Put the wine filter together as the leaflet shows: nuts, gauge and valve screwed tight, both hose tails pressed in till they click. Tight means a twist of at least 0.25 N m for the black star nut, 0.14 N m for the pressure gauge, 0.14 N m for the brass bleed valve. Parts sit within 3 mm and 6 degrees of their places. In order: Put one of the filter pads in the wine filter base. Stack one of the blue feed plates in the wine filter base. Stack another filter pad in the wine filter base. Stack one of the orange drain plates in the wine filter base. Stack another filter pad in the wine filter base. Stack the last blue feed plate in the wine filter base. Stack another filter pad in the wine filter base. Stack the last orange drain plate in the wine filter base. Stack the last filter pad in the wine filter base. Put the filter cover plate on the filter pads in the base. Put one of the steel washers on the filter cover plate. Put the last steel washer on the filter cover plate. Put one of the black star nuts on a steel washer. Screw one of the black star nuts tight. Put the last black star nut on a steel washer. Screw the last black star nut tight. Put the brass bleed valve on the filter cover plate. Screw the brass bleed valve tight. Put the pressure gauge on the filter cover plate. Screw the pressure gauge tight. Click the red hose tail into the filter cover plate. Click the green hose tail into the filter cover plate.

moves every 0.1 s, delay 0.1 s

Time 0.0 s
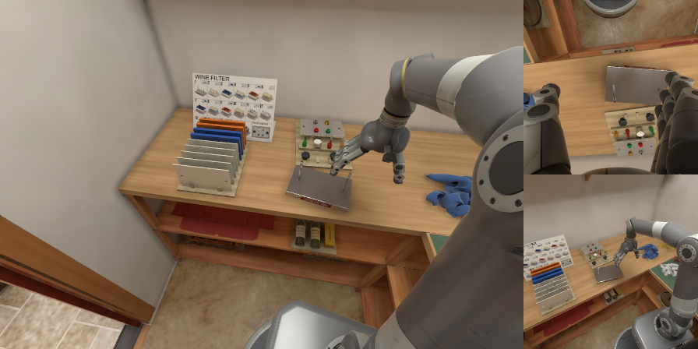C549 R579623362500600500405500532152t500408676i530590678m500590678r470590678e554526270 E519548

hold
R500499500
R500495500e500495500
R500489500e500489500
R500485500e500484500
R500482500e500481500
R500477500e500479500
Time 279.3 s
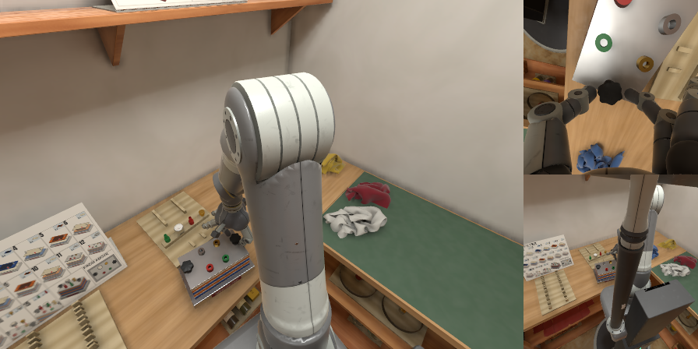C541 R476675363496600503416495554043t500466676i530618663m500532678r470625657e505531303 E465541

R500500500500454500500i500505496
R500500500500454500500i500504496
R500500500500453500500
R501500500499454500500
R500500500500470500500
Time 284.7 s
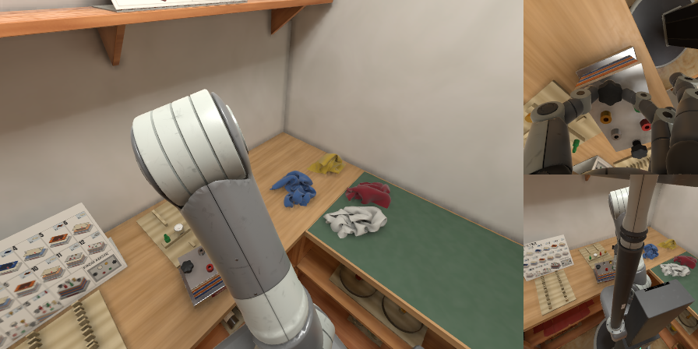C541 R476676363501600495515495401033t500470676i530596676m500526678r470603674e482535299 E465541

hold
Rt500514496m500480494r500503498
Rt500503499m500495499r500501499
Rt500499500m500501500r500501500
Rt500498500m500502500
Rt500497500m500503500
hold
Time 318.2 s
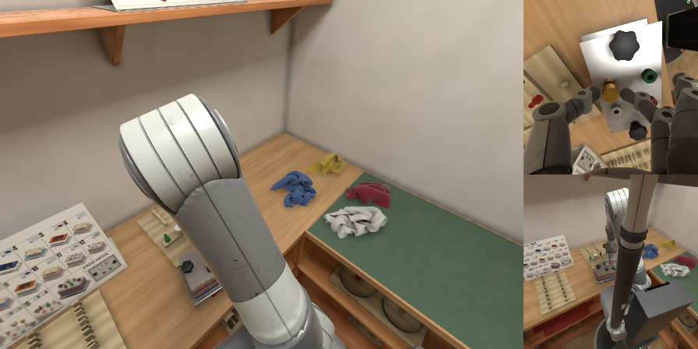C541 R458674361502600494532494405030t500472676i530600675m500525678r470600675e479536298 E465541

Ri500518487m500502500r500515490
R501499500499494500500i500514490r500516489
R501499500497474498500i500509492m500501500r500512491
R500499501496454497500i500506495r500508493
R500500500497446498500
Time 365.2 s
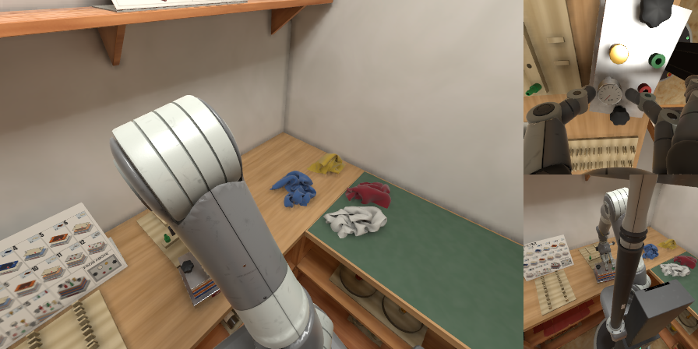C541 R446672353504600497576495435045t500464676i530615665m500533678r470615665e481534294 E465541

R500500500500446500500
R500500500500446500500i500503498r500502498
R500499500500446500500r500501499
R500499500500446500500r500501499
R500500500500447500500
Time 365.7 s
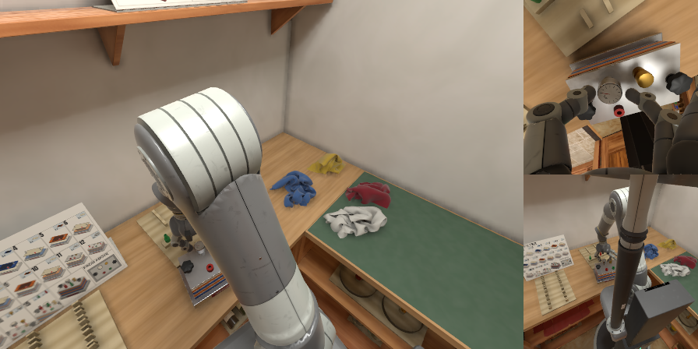C541 R446672353505600502594495534046t500464676i530625657m500534678r470624658e486533296 E465541

R500500500500449500500
R500500500500450500500
R501500500500451500500
R500500500500452500500
R500500500500453500500
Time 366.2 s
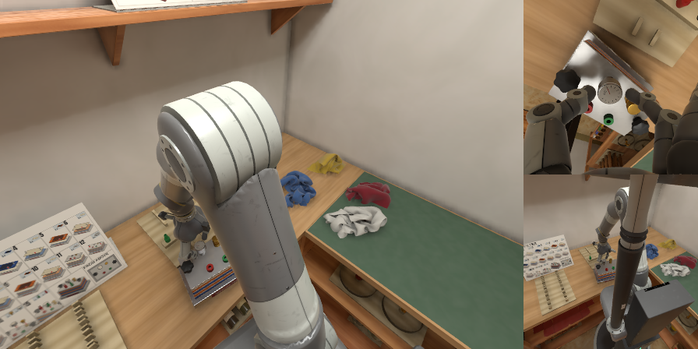C541 R446672353501600505521494598046t500464676i530624658m500534678r470624657e491532298 E465541

R500500500499454500500
R500500500499454500500
R500500500500455500500
R501499500500456500500
R501499500500455500500
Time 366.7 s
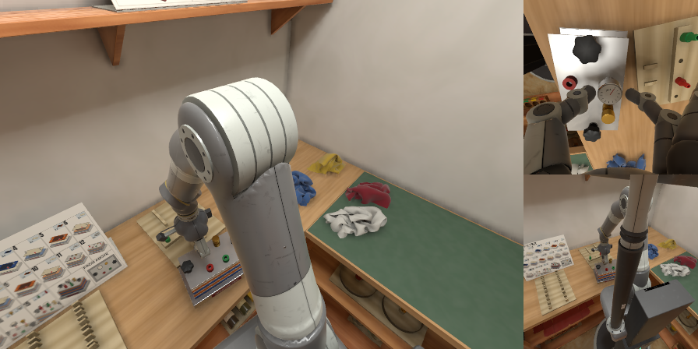C541 R446672353497600504436495577046t500464676i530624658m500534678r470624657e495531300 E465541

R500500500500455500500
R500501500499454500500
R500501500499453500500
R500502501500453500500
R500503501500454500500
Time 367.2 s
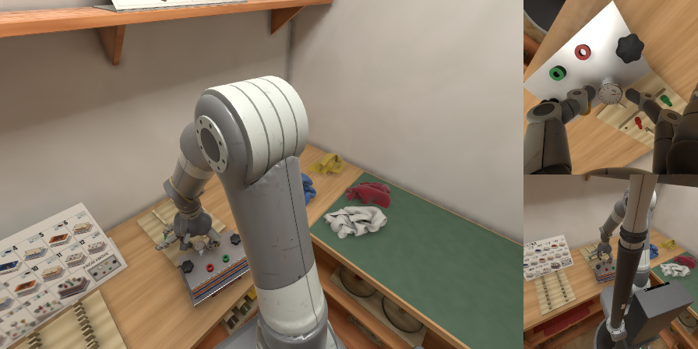C541 R446672353495600500400495499046t500464676i530624658m500534678r470624657e498532304 E465541

R500502500500470500500
hold
Rt500499500
hold
R500500500500500500500t500503500m500497500
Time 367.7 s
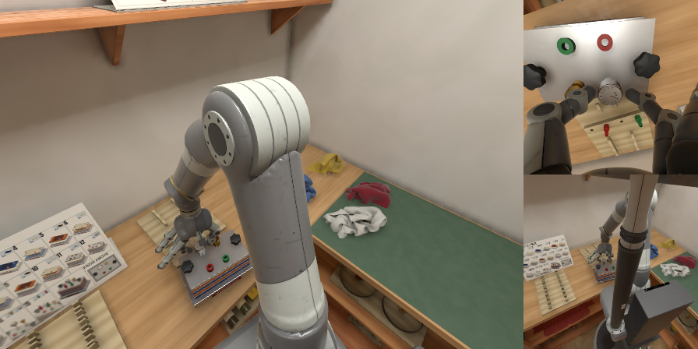C541 R446673353495600498411495455046t500464676i530624658m500534678r470624657e499533307 E465541

Rt500505500m500496500
Rm500496500
Rt500505500m500496500
Rt500501500m500498500
Rt500507498i500498501m500490497r500496503
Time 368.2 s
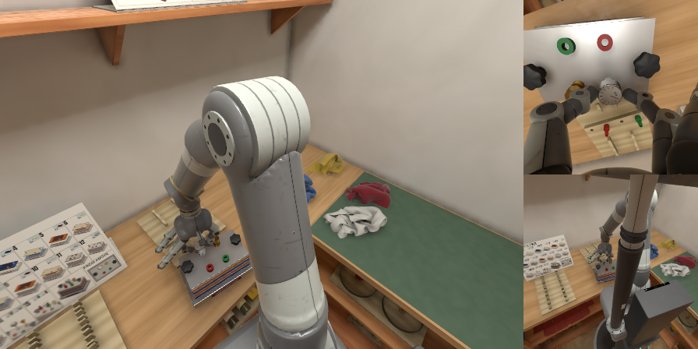C541 R446673353495600498411495455037t500468676i530624658m500529678r470624657e499533307 E465541

Rt500513496i500495505m500480493r500493506
Rt500518494i500492507m500475490r500492506
R500500500500502500500t500516495i500492506m500477492r500492506
R500500500500518500500t500518495i500492506m500477492r500492506
R500500500500537500500t500517495i500492505r500492505
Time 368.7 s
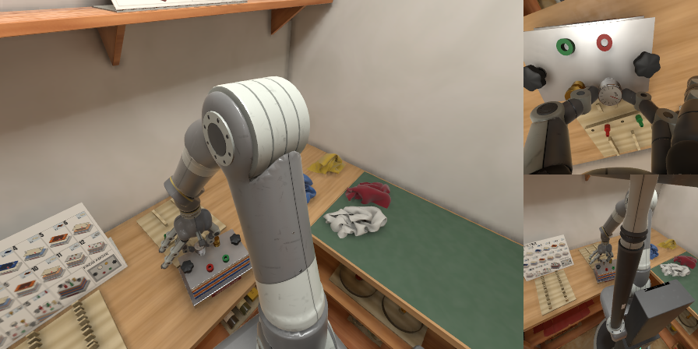C541 R446673353495600498409495460032t500470675i530614666m500526677r470615665e498533307 E465541

R500500500500546500500t500516495i500493505m500478492r500492505
R500500500500547500500t500515496i500494504m500478493r500492505
R500500500500547500500t500514496i500494503m500480494r500492505
R500500500500546500500i500498501r500492505
R500500500500545500500t500513496i500498501m500481494r500492504
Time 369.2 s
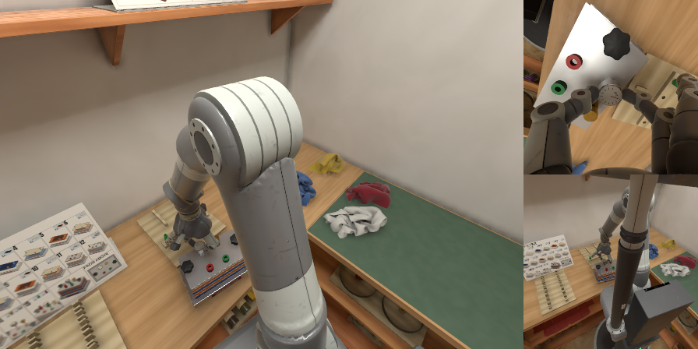C541 R446673353496600502411495545032t500471675i530603673m500526677r470603673e496532303 E465541

R500500500500545500500t500512496i500496502m500482494
R500500501500545500500i500496502m500483495
R500500501500545500500t500512497r500498501
R500500500501546500500i500497501
R500500500501547500500
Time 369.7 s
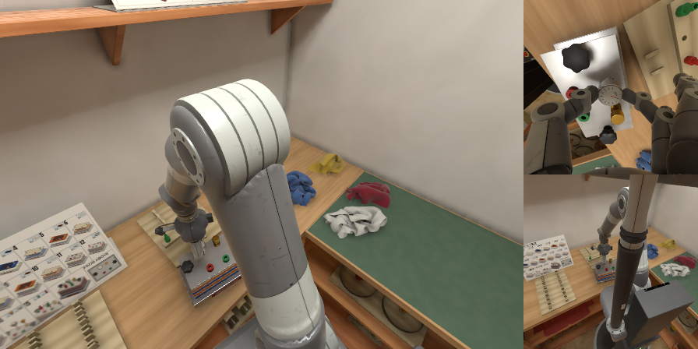C541 R446673353499600505478495597033t500470676i530600674m500526677r470596676e492532299 E465541

R501500500500548500500t500511497i500497501m500484495
R501500501500549500500i500496501m500485495
R501500500500550500500t500510497i500497501m500486496
R501500500500551500500
R501500500500552500500m500487496
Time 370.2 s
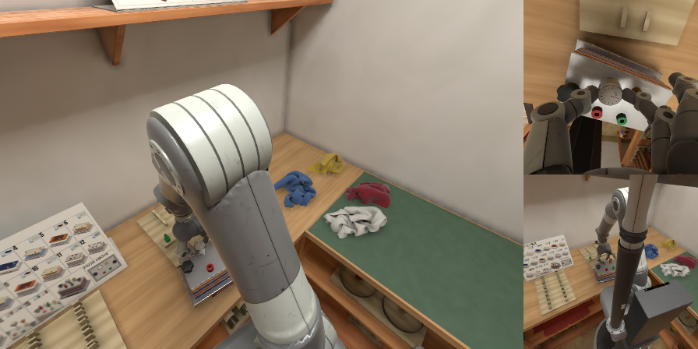C541 R446673353503600504567495574033t500470676i530595676m500526677r470595676e488532297 E465541

R501500500500553500500t500510497
R501500500500554500500
R501500500500554500500e493503499
R500500499500554500500
R500500499500554500500
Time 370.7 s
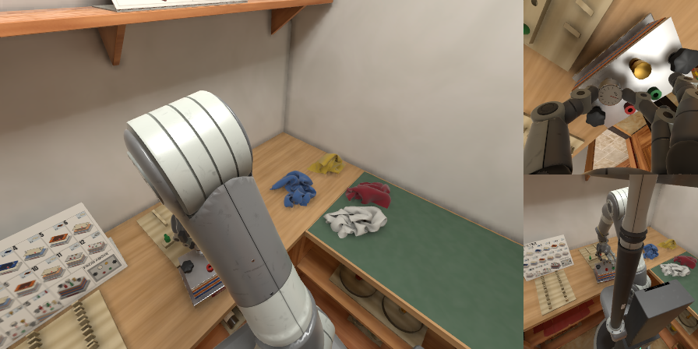C541 R447673353505600499598495480033t500470676i530595676m500526677r470595676e483534296 E465541

R500501499500554500500
R500500499500551500500
R500500500500532500500
R500500500500511500500
hold
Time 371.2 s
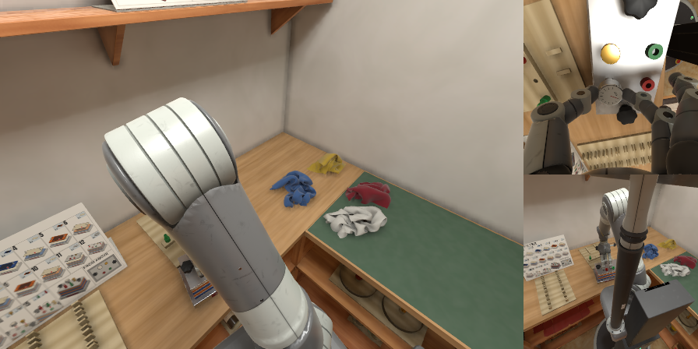C541 R446673353503600496552495415033t500470676i530595676m500526677r470595676e479535294 E465541

hold
Rt500506498m500492498
Rt500501500m500499500
Rt500499500m500501500
Rt500497500m500503500
Rt500496500m500503500
Rt500496500m500504500
Ri500507497r500507497
Ri500516491m500503500r500517491
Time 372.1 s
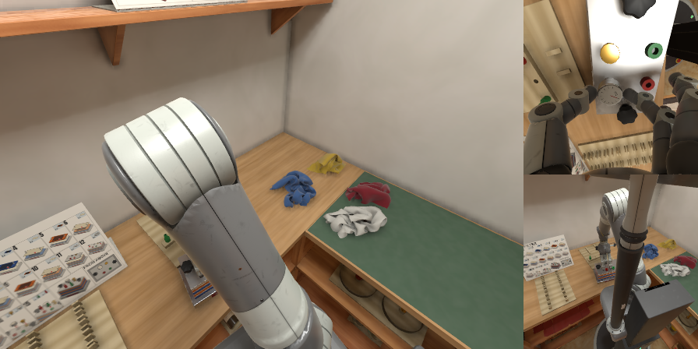C541 R446673353503600496552495415040t500466676i530595676m500530678r470595676e479535294 E465541

Ri500517491r500520488
Ri500516490m500502500r500519487
R500499500500489500500i500514490r500512491
R500498500500467500500i500511491r500508493
R501497500500451500500r500505496
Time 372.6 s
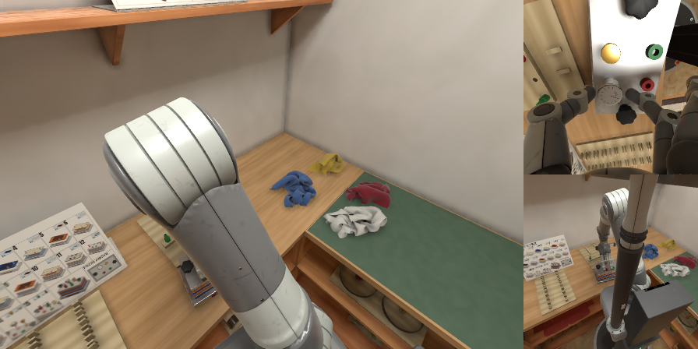C541 R446673353503600496554495416046t500464676i530615665m500534678r470618663e479535294 E465541

R501498500500446500500i500504496
R500499500500445500500r500502498
R500500500500445500500
R500500500500446500500
R500500500500447500500
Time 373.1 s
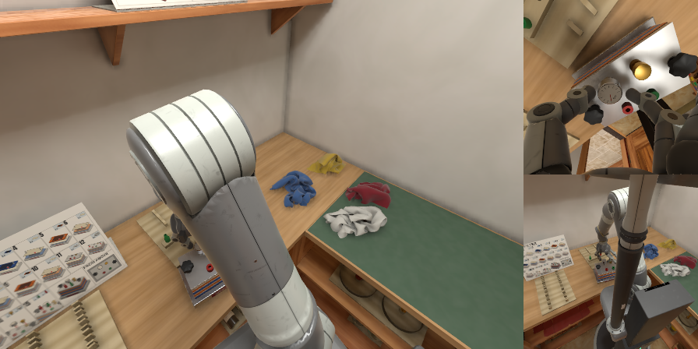C541 R447672353505600501600495507046t500464676i530624657m500534678r470624657e484533295 E465541

R500500500500448500500
R500500500500450500500
R500499500500451500500
R500500500500452500500
R501500500500452500500
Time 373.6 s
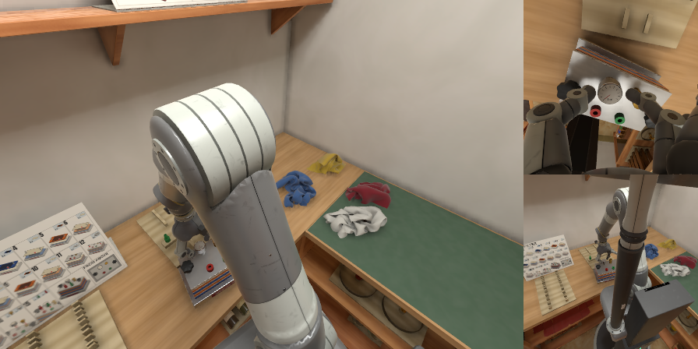C541 R446672353502600505547495588046t500464676i530624657m500534678r470624657e489532297 E465541

R501500500500453500500
R500499501500454500500
R500500500500455500500
R500500500500455500500
R500500500500455500500
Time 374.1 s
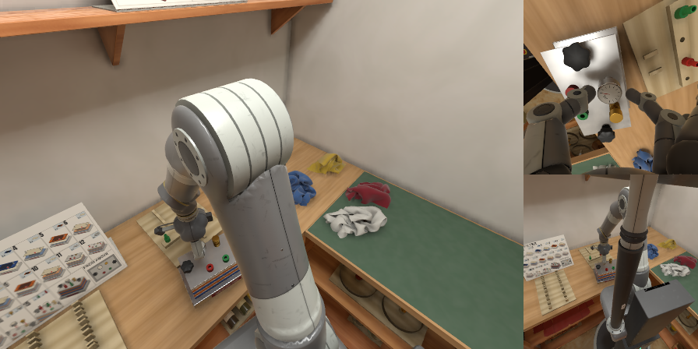C541 R446672353498600505459494591046t500464676i530624657m500534678r470624657e494531299 E465541

R500500500499455500500
R500500500499455500500
R500501500500454500500
R501503500500453500500
R501503500500460500500
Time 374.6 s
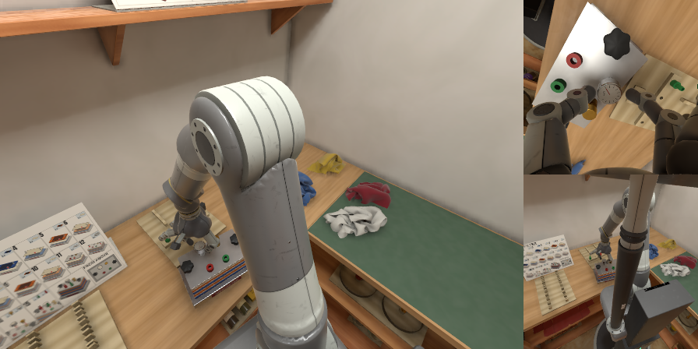C541 R446672353495600501403495525046t500464676i530624657m500534678r470624657e497532302 E465541

R500502501500479500500
hold
hold
hold
Rt500505500m500494500
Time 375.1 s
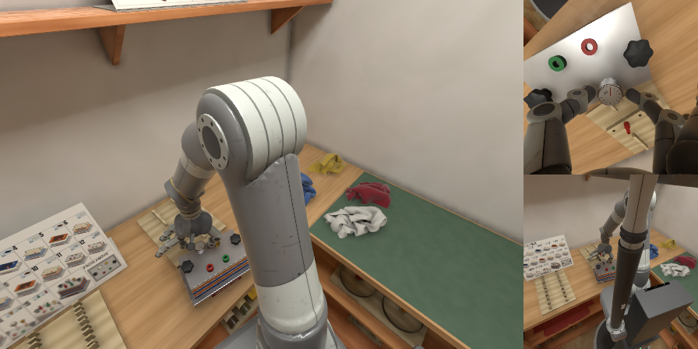C541 R446673353495600499401495488046t500464676i530624657m500534678r470624657e497532305 E465541

Rm500490500
Rt500505500m500496500
Rt500505500m500496500
Rt500505499i500499501m500492498r500499501
Rt500512496i500497503m500480494r500494505
Rt500519493i500494505m500470488r500493506
Rt500520493i500492506r500492506
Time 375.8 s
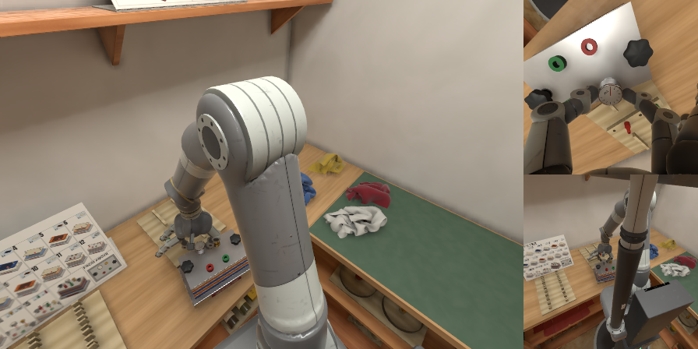C541 R446673353495600499401495489034t500469676i530623658m500527678r470623658e497532305 E465541

R500499500500507500500t500521493i500492506m500470488r500492506
R500499500500526500500i500492506r500492506
R500499500500541500500i500492505r500492505
R500499500500546500500i500492505r500492505
R500499500500547500500i500492505r500492505
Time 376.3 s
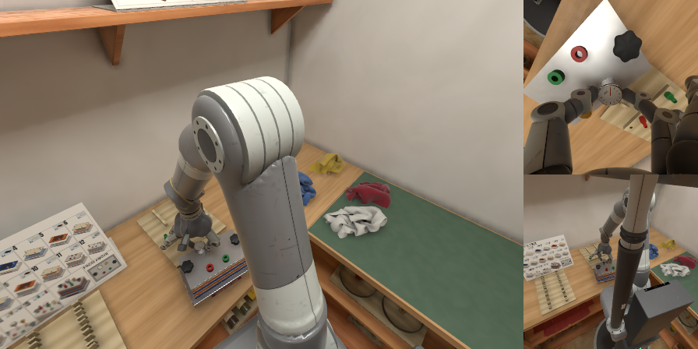C541 R446673353495600501403495524032t500470676i530612667m500526678r470610668e496532303 E465541

R500499500500547500500i500493504r500492505
R500499500500547500500i500493504r500492504
R500499500500546500500i500493504r500493503
R500499500500546500500r500495502
R500499500500547500500i500495503r500496502
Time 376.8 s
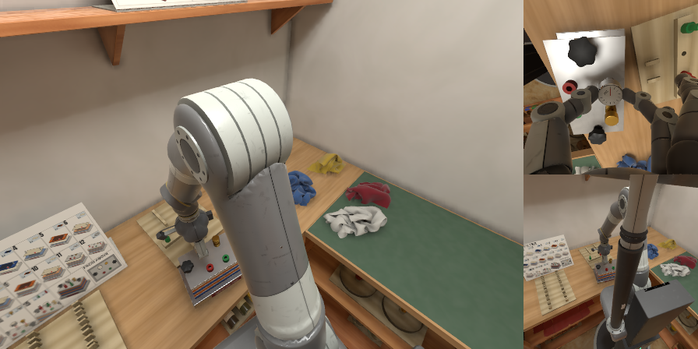C541 R446673353498600504460495591032t500470676i530601673m500526678r470598675e493532300 E465541

R500499500500548500500
R500499500500549500500
R500499500500549500500
R500499500500549500500
R500499500500550500500
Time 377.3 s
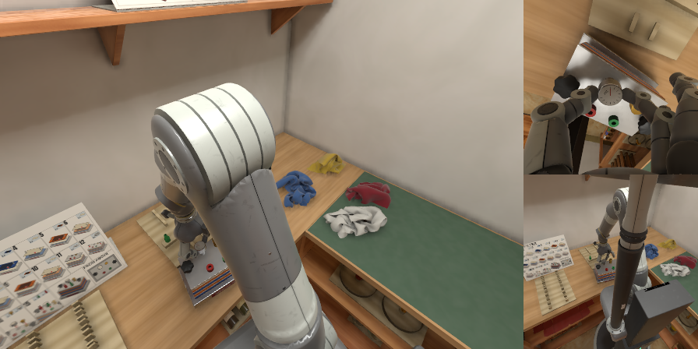C541 R447673353502600504550495587032t500470676i530596676m500526678r470594676e488532297 E465541

R500499500500551500500
R500499500500551500500
R500499500500548500500
R500499500500541500500
R500499500500535500500
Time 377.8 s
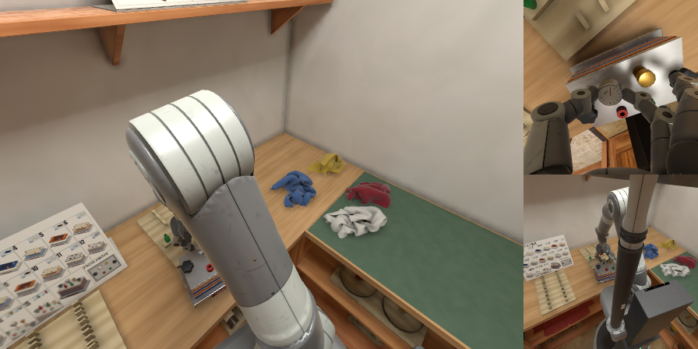C541 R446673353505600501600495508032t500470676i530596676m500526678r470594677e483534295 E465541

R501499500500533500500
R501499500500533500500
R501499500500534500500
R501499500500528500500
R501499500500515500500
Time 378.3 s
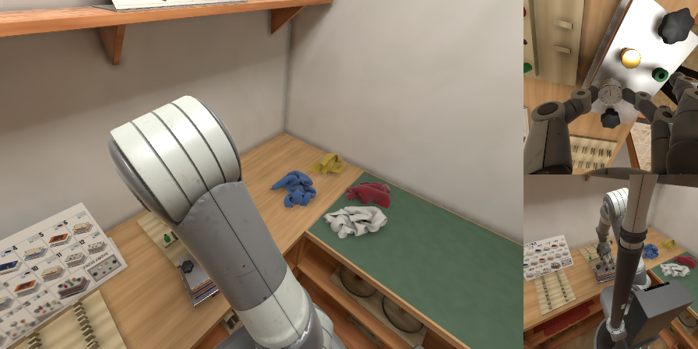C541 R447673353504600497583495444032t500470676i530596676m500526678r470594677e479535294 E465541

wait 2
Rt500517494i500499500m500474490
Rt500507498m500489497
Rt500499500i500501500m500501500
Rt500498500i500501500m500502500
R500500500t500497500m500503500
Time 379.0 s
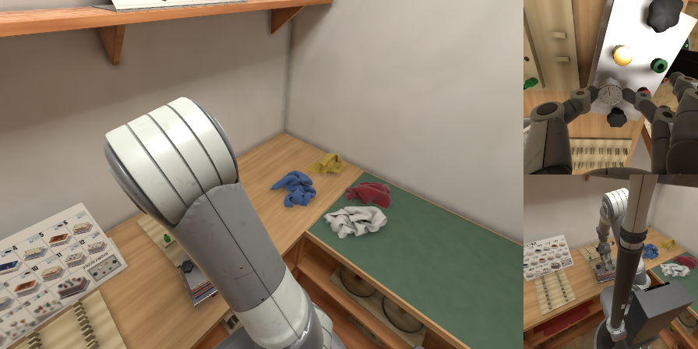C541 R447673353504600497575495434035t500468676i530596676m500527678r470594677e479535294 E465541

Rt500497500m500504500
Rt500495500i500512494m500505500r500513494
Rt500497500i500517490m500505500r500517491
Ri500518489r500517490
Ri500515489r500514490
Ri500512491r500514490
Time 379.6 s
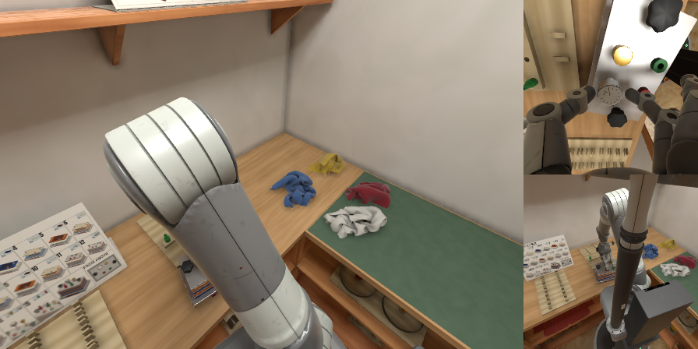C541 R446673353504600497575495434046t500464676i530611667m500533678r470609669e479535294 E465541

Ri500509493r500511491
hold
hold
Rt500505500m500493500
Rm500490500r500501499
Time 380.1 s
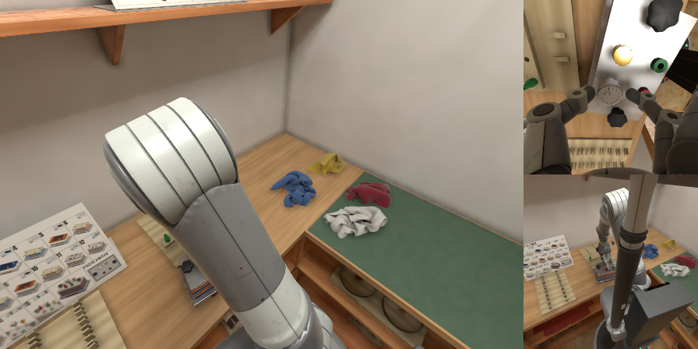C541 R446673353504600497575495434047t500464676i530624657m500534678r470624658e479535294 E465541

Rt500505500m500495500
Rt500505500m500495500
Rt500502499m500496499
Rt500509497i500498502m500484495r500495504
Rt500516495i500494505m500474490r500493506
Rt500520493i500491508m500470487r500492506
